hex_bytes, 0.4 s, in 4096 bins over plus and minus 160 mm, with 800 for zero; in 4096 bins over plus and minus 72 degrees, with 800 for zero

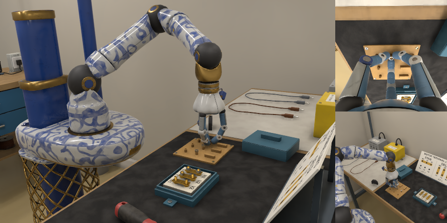R 106 379 886, 0 100 -1, 43 -1 -90, 9, tips 0 -12 147, 11 6 147, -11 6 146. Base. Camera 402, -2 31 95, 100 5 0

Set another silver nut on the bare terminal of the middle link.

800800800800800800FFF8008247F37DB7EB7E68257EC7E7800800800
